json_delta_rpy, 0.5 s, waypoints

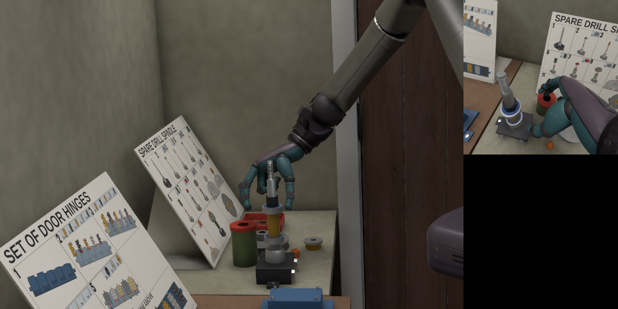R 543 155 138, -28 38 -88, 81 58 0, 71, tips 15 4 125, 23 90 126, 6 91 125, -10 40 66, -21 39 59. Base. Camera -562 1080 559, 78 -59 -21, -61 -79 -7

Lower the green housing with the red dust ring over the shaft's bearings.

{"arm": {"position": {"x": 55.6, "y": 23.1, "z": -25.2}, "rotation": {"roll": -0.1, "pitch": -0.3, "yaw": 7.1}, "grip": 0.70, "thumb": {"thumb_x": 0.0, "thumb_y": 1.3, "thumb_z": 0.0}, "index": {"index_x": 0.0, "index_y": -1.4, "index_z": 0.0}, "middle": {"middle_x": 0.5, "middle_y": -2.3, "middle_z": -0.1}, "ring": {"ring_x": -0.1, "ring_y": 0.4, "ring_z": -0.6}, "little": {"little_x": 0.1, "little_y": 0.0, "little_z": 0.5}}, "base": {"forward": -0.1, "left": 0.9, "turn_left": 0.0}}
